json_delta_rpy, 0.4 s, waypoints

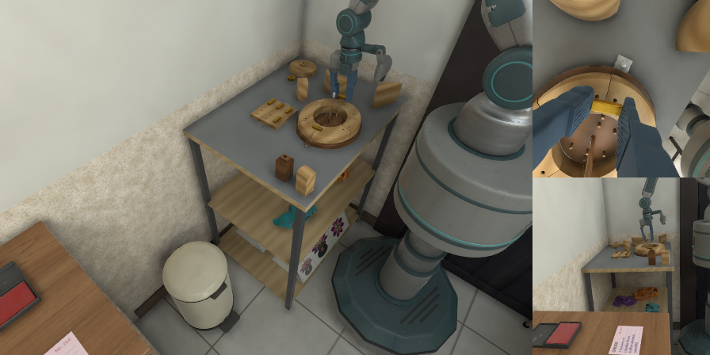R 455 20 76, -11 -4 -99, -93 -34 12, 32. Base. Camera -133 792 705, 54 -39 -75, -59 -81 0

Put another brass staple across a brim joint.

{"arm": {"position": {"x": 0.8, "y": 0.3, "z": -6.5}, "grip": 0.26}, "base": {"forward": 0.1, "left": -0.1, "turn_left": 0.0}}
